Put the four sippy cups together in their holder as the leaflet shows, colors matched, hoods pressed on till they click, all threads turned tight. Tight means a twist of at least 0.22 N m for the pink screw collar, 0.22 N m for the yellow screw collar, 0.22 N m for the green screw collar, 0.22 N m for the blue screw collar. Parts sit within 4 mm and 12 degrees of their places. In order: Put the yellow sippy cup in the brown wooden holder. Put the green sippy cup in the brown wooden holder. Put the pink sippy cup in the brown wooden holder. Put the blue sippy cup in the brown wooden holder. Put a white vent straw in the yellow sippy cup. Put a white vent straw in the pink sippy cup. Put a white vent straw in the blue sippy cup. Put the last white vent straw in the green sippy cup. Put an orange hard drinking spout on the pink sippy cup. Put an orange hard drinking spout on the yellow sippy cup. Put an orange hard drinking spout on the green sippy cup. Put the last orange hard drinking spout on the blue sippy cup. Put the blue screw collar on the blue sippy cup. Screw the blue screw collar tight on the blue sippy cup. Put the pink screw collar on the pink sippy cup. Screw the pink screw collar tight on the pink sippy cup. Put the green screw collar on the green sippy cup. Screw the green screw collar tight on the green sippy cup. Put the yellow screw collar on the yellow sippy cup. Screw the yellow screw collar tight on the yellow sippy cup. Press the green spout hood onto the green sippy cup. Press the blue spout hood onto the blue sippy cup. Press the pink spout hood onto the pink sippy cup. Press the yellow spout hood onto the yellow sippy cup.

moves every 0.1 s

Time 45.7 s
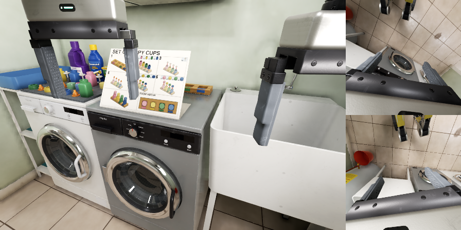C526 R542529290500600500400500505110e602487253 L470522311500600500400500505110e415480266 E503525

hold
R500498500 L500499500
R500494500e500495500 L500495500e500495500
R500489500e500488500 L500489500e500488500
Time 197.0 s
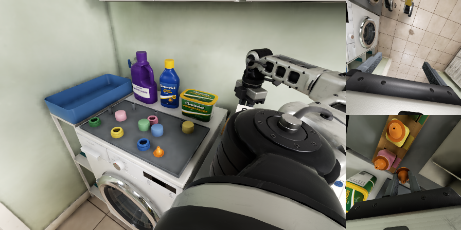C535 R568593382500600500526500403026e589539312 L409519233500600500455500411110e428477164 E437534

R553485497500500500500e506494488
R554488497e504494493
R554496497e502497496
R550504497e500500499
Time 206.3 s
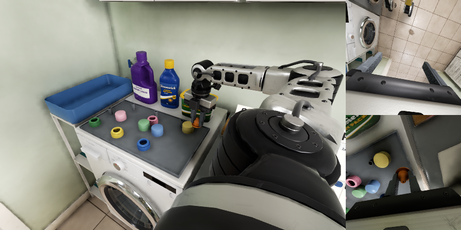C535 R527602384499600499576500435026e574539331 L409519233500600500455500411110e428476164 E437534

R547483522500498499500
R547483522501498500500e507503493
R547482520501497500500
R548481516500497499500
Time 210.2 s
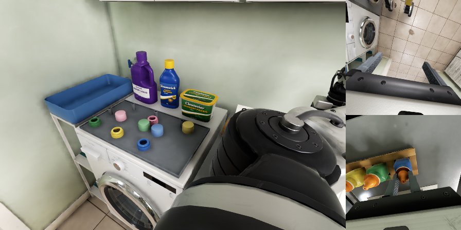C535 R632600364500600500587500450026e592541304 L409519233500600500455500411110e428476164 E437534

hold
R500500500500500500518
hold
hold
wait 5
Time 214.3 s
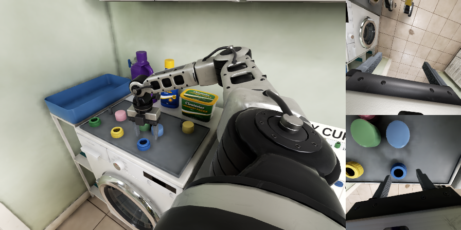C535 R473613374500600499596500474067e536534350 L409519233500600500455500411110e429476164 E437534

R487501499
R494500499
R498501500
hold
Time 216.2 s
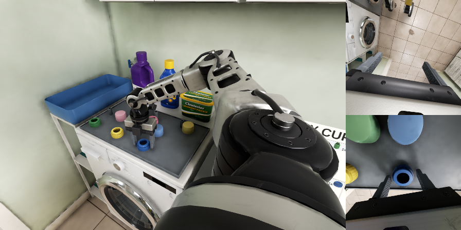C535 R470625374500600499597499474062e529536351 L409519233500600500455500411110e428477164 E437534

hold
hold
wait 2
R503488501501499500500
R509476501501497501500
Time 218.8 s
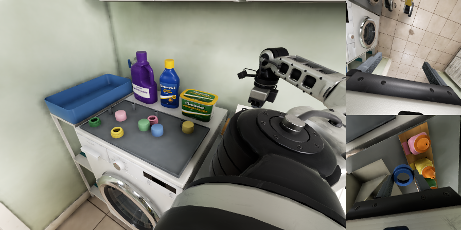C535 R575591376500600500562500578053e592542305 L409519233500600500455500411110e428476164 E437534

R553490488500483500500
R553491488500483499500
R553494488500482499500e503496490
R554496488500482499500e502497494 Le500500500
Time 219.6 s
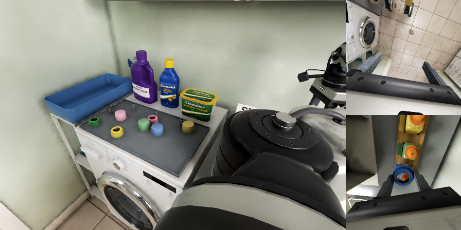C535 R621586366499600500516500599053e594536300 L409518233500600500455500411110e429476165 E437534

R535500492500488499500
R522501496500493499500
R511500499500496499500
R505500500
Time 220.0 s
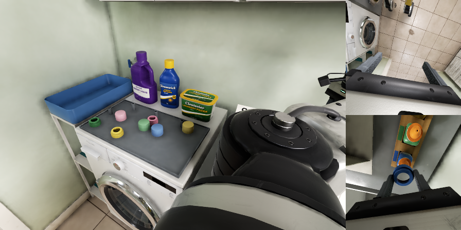C535 R635586363500600500501500600053e592535305 L409519233500600500455500411110e428476164 E437534

R501500500500499500500
hold
hold
hold
hold
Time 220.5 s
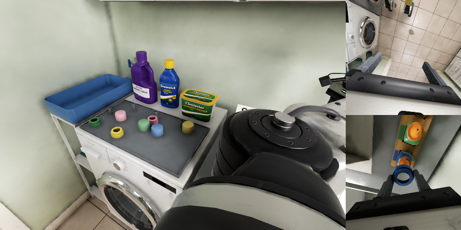C535 R635586363500600500500500600053e592535305 L409519233500600500455500411110e428476164 E437534

R494506504
R488513507501500500500
R491520506
R497525502
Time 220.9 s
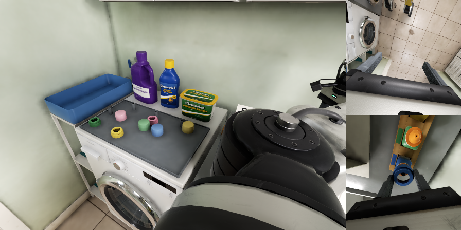C535 R632591365500600500500500600053e593538304 L409519233500600500455500411110e428476164 E437534

R500523500
R500517500
R500512500
R500509500
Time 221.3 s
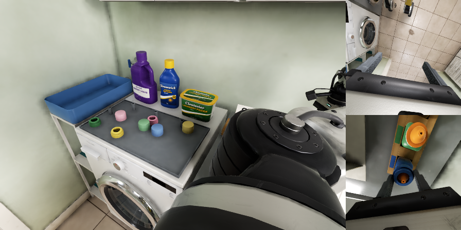C535 R632600365500600500500500600053e592542304 L409519233500600500455500411110e428476164 E437534

R500505500
hold
hold
R500500500500513500500
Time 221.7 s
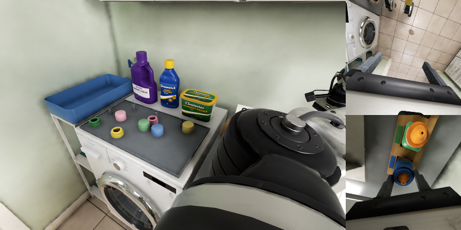C535 R632601365500600500502500600053e592542304 L409519233500600500455500411110e428476164 E437534

R500501500499528500500
R500501500500540500500
R500501500500548500500
R501501500500552500500e499505500
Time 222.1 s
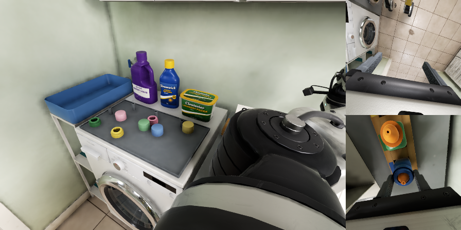C535 R632601365500600500552500586053e592542304 L409519233500600500455500411110e428476165 E437534

R501501500500553500500
R500501501500553500500
R500501501500553500500
R500501501501553500500
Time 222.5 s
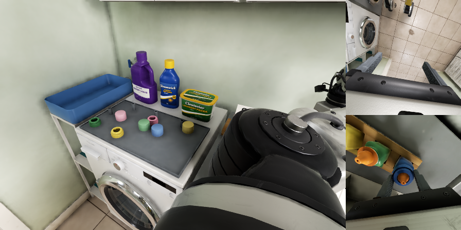C535 R632601365500600499599500514053e592543305 L409519233500600500455500411110e428476165 E437534

R500501501501553500500
R501501501500554500500e498505500
R501501501500554500500
R501501501500553500500
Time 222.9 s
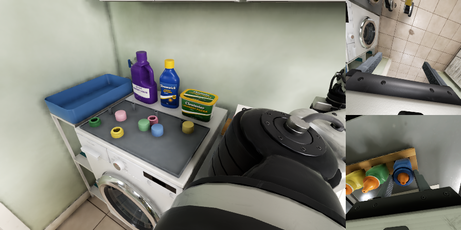C535 R632601365500600500580500440053e592545305 L409519233500600500455500411110e428476164 E437534

R500501500500553500500
R500501500500553500500
R500502500500553500500
R500502500500553500500e499505500
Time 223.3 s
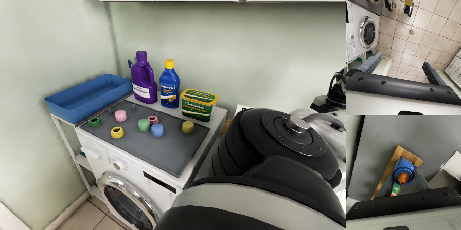C535 R632601365500600500514500401053e592545305 L409519233500600500455500411110e428476165 E437534

R500502501500553500500
R501502501500553500500
R501502500501553500500
R501502500501553500500
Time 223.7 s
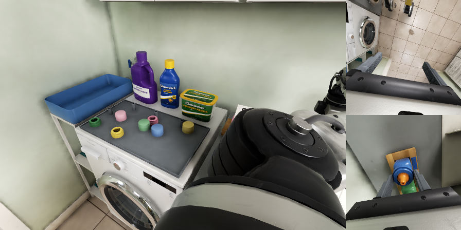C535 R632601365500600500440500420053e591546305 L409519233500600500455500411110e429476165 E437534

R501502501500553500500e498505502
R501502501500554500500
R501502501501552500500
R501502500501544500500
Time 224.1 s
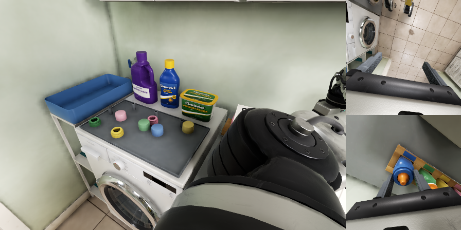C535 R632601365500600500403500476053e591547306 L409519233500600500455500411110e428476165 E437534

R501502500500535500510
R501502500500520500500
hold
hold
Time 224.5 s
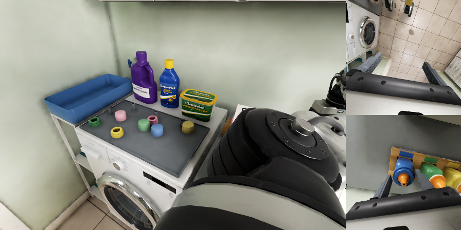C535 R632602365500600500400500509063e591548306 L409519233500600500455500411110e428476164 E437534

R500499500500498499500
R500500500500486499500
R500500500500472500500e500501501
R500500500500459500500
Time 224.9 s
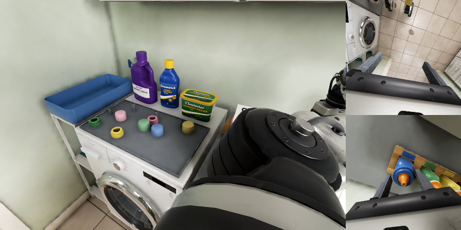C535 R632602365500600500401500488063e591548305 L409519233500600500455500411110e428476164 E437534

R500500500500450500500
R500500500500446500500
R500500500500445500500
R500500500500445500500
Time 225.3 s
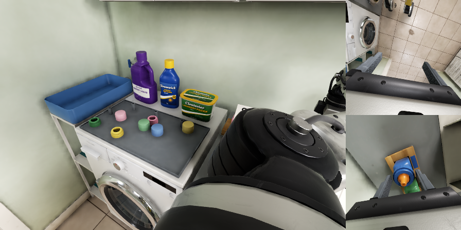C535 R632602365500600500437500422063e591546305 L409519233500600500455500411110e428476164 E437534

R500500500500445500500e500499501
R500500500500445499500
R500500501500445499500
R500499500500445500500
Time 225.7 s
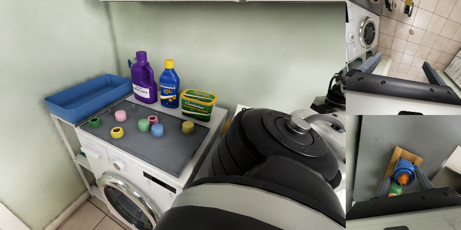C535 R632602365500600500524500403063e591546305 L409519233500600500455500411110e428476165 E437534

R500500500500445500500
R500500500500444500500e500500500
R500500500500444500500
R500500500500445500500
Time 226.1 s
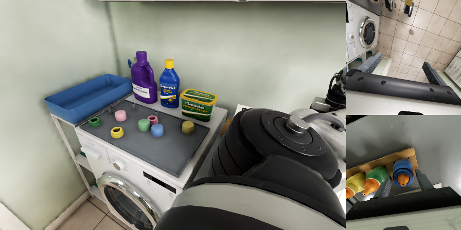C535 R632602365500600500582500443063e592545305 L409519233500600500455500411110e428476164 E437534

R500500500500445500500
R500500500500445500500
R500500500500445500500e500501501
R500500500500445500500
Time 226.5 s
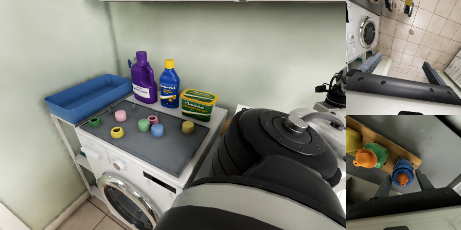C535 R632602365500600500595500530063e592544305 L409519233500600500455500411110e428476164 E437534

R500500500500445500500
R500500500500445500500
R500500500500445500500
R500500500500445500500
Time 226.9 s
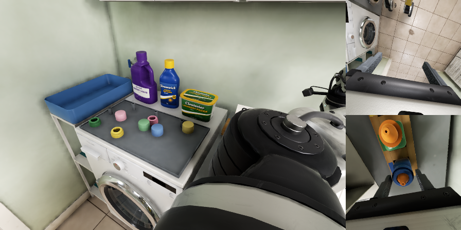C535 R632602365500600500552500585063e592543305 L409519233500600500455500411110e428476164 E437534

R500500500500445500500
R500500500500445500500e500501501
R500500500500446500500
R500500500500454500500
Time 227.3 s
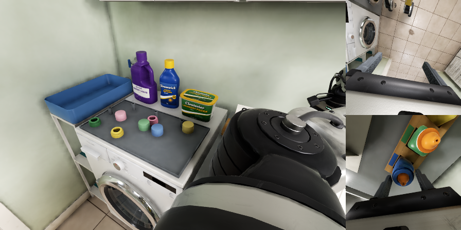C535 R632602365500600500466500594063e592543305 L409519233500600500455500411110e428476164 E437534

R500499500500464500500
R500500500500479500500
R500500500
hold
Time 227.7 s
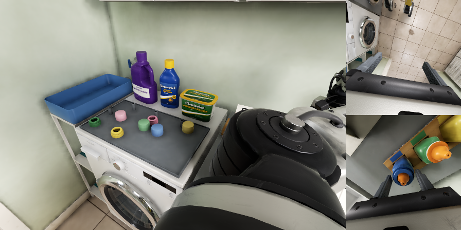C535 R632601365500600500443500582063e592542305 L409519233500600500455500411110e428476164 E437534

R500500500500501500477
hold
R500500500500500500500
hold
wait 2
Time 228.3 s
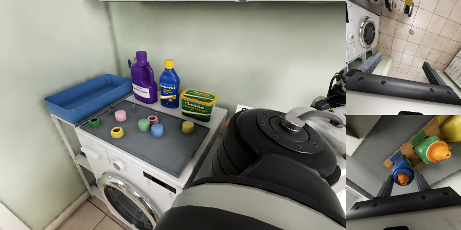C535 R632601365500600500443500582054e592542305 L409519233500600500455500411110e428476164 E437534

R500500500500514500500
R500500500500529500500
R500500500500542500500e500504501
R500501500500550500500
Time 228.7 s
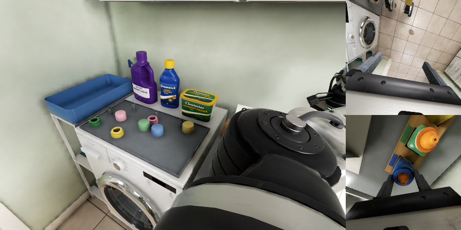C535 R632602365500600500487500599054e592543305 L409519233500600500455500411110e428476164 E437534

R501501500500554500500
R501501500500555500500
R500501501500555500500
R500501501500555499500e500504499
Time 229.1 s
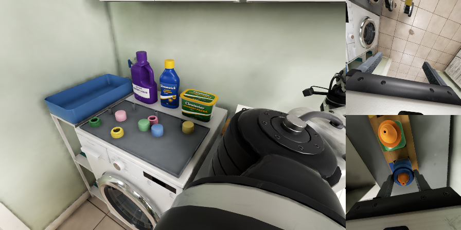C535 R632602365500600499563501578054e592543305 L409519233500600500455500411110e428476165 E437534

R500501501500555499500
R501501501501556500500
R501501501501556500500
R501501501501555500500
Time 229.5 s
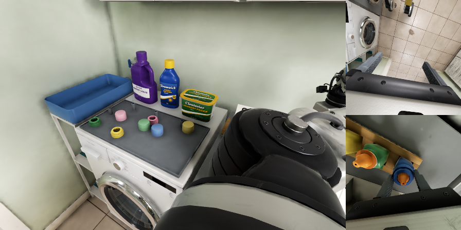C535 R632602365499600499600501507054e592544305 L409519233500600500455500411110e428476165 E437534

R501501501500555499500e499505499
R501501501500555499500
R501501501500555499500
R501501500501555500500
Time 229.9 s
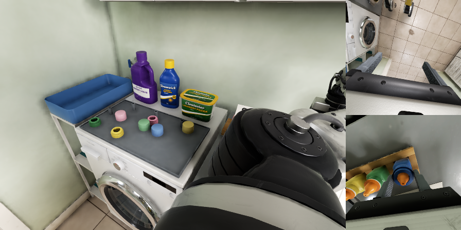C535 R632602365500600499574500432054e591545305 L409519233500600500455500411110e428476165 E437534

R501501500501556500500
R501501501500556500500
R501501501500555500500
R500501501500555499500e499507499
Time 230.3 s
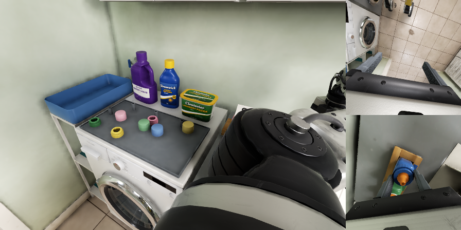C535 R632602365500600499501499400054e591545306 L409519233500600500455500411110e428476165 E437534

R501502501501555499500
R501501501501555500500
R501501501501555500500
R501501501500556500500
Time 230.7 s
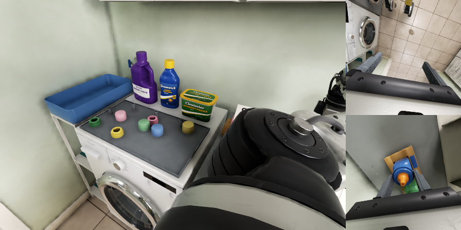C535 R632602364499600499428499431054e591547306 L409519233500600500455500411110e428476165 E437534

R501501501501556499500
R501501501501554499500
R501501501501546500500
R501501501500535500510e498504501
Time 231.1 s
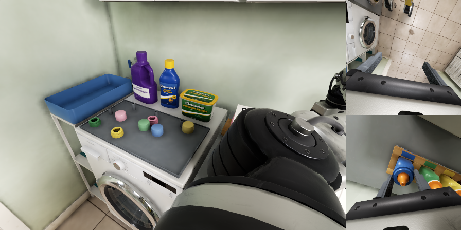C535 R632602365499600500400499497055e591548306 L409519233500600500455500411110e428476165 E437534

R501501501500520499500
R500501500
hold
R500500500500498500500
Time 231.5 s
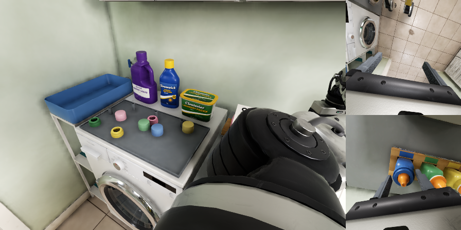C535 R632602365500600500400500508064e591549306 L409519233500600500455500411110e428476165 E437534

R500500500500487500500
R500500500500473500500
R500500500500460500500
R500500500500451500500
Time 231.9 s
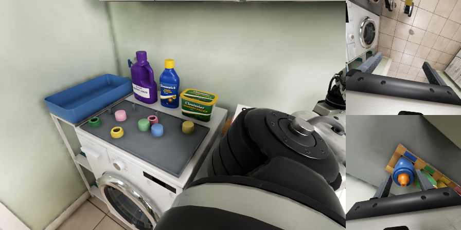C535 R632602365500600500407500464064e591548305 L409519233500600500455500411110e428476165 E437534

R500500500500447500500
R500500500500447500500e500500500
R500499500500447500500
R500500500500447500500
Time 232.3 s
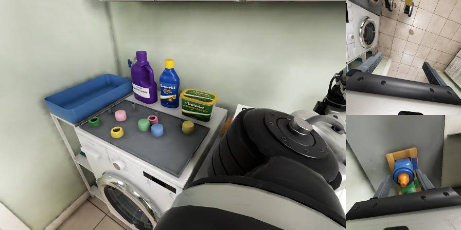C535 R632602365500600500451500413064e591547305 L409518233500600500455500411110e428476164 E437534

R500500500500446500500
R500500500500446500500
R500500500500447500500
R500500500500447500500
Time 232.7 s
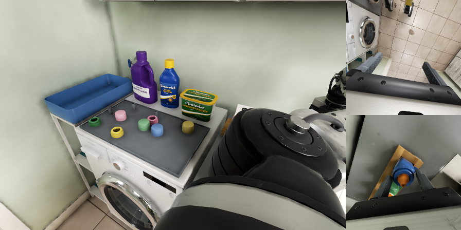C535 R632602365500600500537500407064e591545305 L409518233500600500455500411110e428476164 E437534

R500500500500446500500e499502499
R500500500501446500500
R500500500500447500500
R501500500500447500500
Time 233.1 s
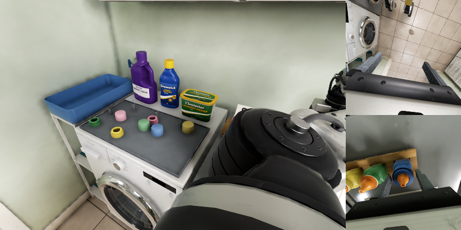C535 R632602365500600500588500453064e591545305 L409519233500600500455500411110e428476164 E437534

R500500500500446500500
R500500500500448500500
R500499500500456500500
R500500500500466500500
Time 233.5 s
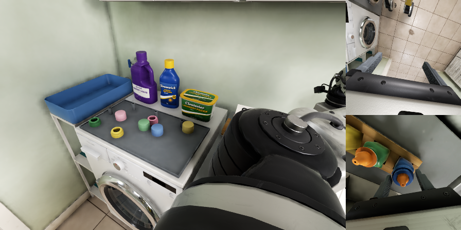C535 R632602365500600500595500530064e592544305 L409519233500600500455500411110e428476164 E437534

R500500500500480500500
R500500500
hold
R500500500500500500476
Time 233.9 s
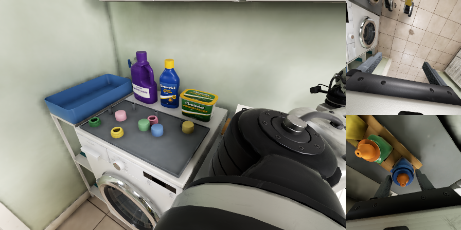C535 R632602365500600500591500541064e592543305 L409519233500600500455500411110e428476164 E437534

hold
hold
hold
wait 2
R500500500501512500500
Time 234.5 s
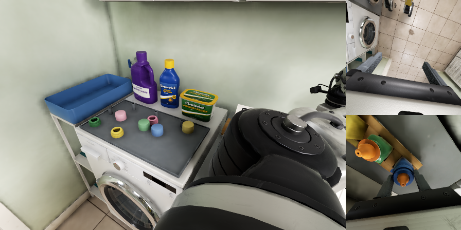C535 R632602365500600500591500541054e592543305 L409519233500600500455500411110e428476164 E437534

R500500500501526500500e500506497
R500500501501537500500
R500500501500545500500
R501500501500548499500
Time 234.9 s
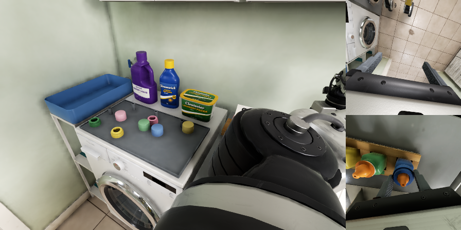C535 R632602365500600500600500492054e592545305 L409519233500600500455500411110e428476165 E437534

R501501501500549499500
R501501500500549500500
R500500500501549500500
R500501500500549500500e499505499
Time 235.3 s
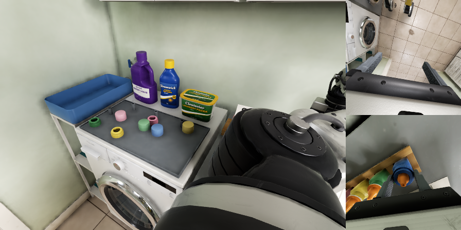C535 R632602365500600500562500422054e592545305 L409519233500600500455500411110e428476164 E437534

R500500500500549500500
R500500500500549500500
R500501500500547500500
R500501501500541500500
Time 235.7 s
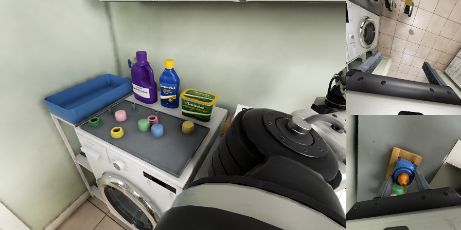C535 R632602365500600499497499400054e591546305 L409519233500600500455500411110e428476165 E437534

R501500501500533500500
R501500501500523500500
R500500500501516500500
R500500500501514499500
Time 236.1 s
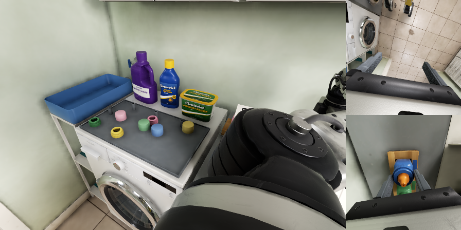C535 R632602364500600500465499406054e591546305 L409519233500600500455500411110e428476164 E437534

R500500501500513499500
R501500501500513500500
R501500501500513500500
R501500500501513500500e500504499
